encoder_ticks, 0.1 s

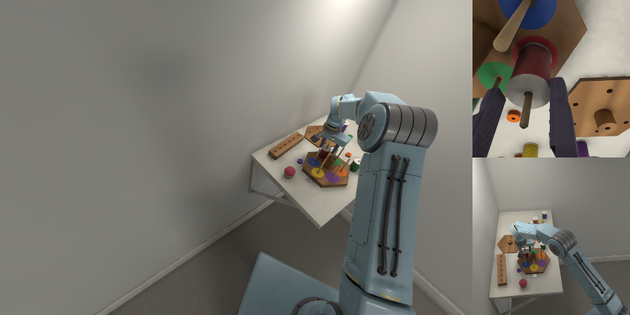R joints -10 50 1 72 -19 67 13, 681 115 85, 1 0 -100, 35 94 1, 44. Torso joints 521. Base. Camera 11 218 655, 59 28 -76, 43 -90 0
1935,2612,2061,2872,1828,2815,2199,44,521,0,0,2048

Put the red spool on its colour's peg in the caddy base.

1934,2586,2052,2846,1814,2879,2187,44,522,0,0,2048
